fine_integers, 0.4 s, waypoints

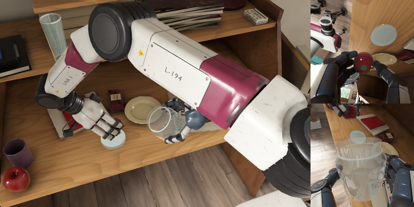R 500 265 780, 43 63 -64, 90 -35 25, 94, tips 0 -58 145, 23 54 146, 0 54 146, -23 54 147. L 524 447 814, -1 -59 -81, 97 20 -16, 45, tips 0 35 145, 23 -20 146, 0 -28 146, -23 -20 146. Camera -54 497 1477, 67 -22 -71, -32 -95 -1
49957,26503,77967,-20812,-16072,-11649,9388,0,-5768,14490,2303,5386,14635,0,5390,14639,-2303,5385,14684,52366,44744,81441,16401,21193,-7007,4487,0,3475,14458,2303,-1999,14649,0,-2781,14649,-2303,-1954,14643

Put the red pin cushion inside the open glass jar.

49908,25218,78427,-22469,-18667,-9604,7940,0,-1483,13991,2303,3372,14583,0,3374,14583,-2303,3366,14683,50918,36989,83670,16446,16395,-8914,3031,0,1652,14048,2303,-966,14332,0,-2038,14507,-2303,-958,14343
